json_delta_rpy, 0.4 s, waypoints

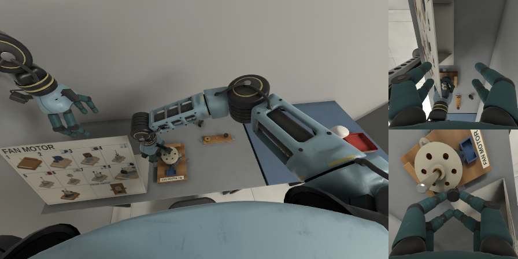R 373 135 909, 4 7 -100, -86 52 0, 19, tips 18 -18 130, 19 18 130, -19 7 127, -19 -6 128. L 420 313 1115, 0 0 -100, 100 -3 0, 77, tips 18 47 131, 19 -47 131, -19 -47 131, -19 46 131. Base. Head -8 57. Camera 123 -7 1456, 53 -8 -84, -14 -99 0

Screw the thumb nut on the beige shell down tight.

{"right": {"position": {"x": 5.1, "y": -4.6, "z": 0.4}, "rotation": {"roll": 0.0, "pitch": -0.5, "yaw": -21.1}, "grip": 0.04, "thumb": {"thumb_x": 0.1, "thumb_y": 7.4, "thumb_z": -2.6}, "index": {"index_x": 0.0, "index_y": -13.4, "index_z": -4.9}, "middle": {"middle_x": 0.0, "middle_y": -4.3, "middle_z": -2.0}, "ring": {"ring_x": 0.0, "ring_y": 4.7, "ring_z": -1.6}}, "left": {"position": {"x": 0.2, "y": -0.4, "z": 0.0}, "thumb": {"thumb_x": 0.0, "thumb_y": -0.2, "thumb_z": 0.0}, "index": {"index_x": 0.0, "index_y": 0.3, "index_z": 0.0}, "middle": {"middle_x": 0.0, "middle_y": 0.3, "middle_z": 0.0}, "ring": {"ring_x": 0.0, "ring_y": 0.0, "ring_z": -0.1}}}
